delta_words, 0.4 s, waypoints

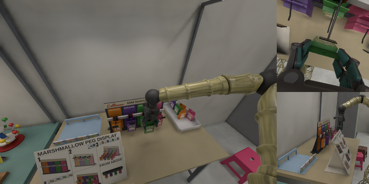R 79 531 409, 0 100 0, 97 0 23, 69. Base. Camera 761, 0 55 84, 100 0 0

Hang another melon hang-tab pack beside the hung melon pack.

R left 6 down 52 away 27 tipaway 0 close 2 B500500500
